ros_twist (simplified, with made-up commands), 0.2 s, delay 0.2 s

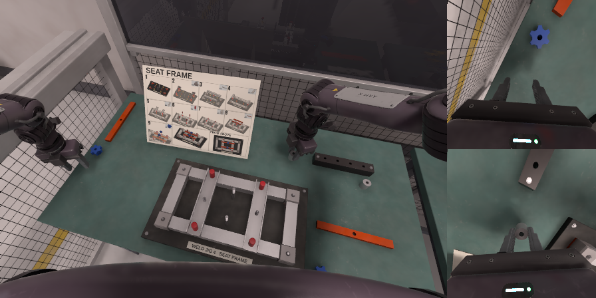R 575 -236 41, 0 0 -100, -95 -30 0, 26. L 486 537 45, 1 0 -100, 22 -97 0, 47. Base. Head 3 56. Camera 129 4 714, 56 2 -83, 4 -100 0

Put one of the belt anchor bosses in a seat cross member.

right_twist: {linear: {x: -0.076, y: 0.210, z: 0.056}, angular: {x: 0.00, y: 0.00, z: 0.00}}
right_gripper: {position: 0.000}
left_twist: {linear: {x: 0.000, y: 0.002, z: -0.001}, angular: {x: 0.00, y: 0.00, z: 0.00}}
left_gripper: {position: 0.047}
cmd_vel: {linear: {x: 0.000, y: 0.000}, angular: {z: 0.00}}
head: {pan: 0.00, tilt: 0.00}
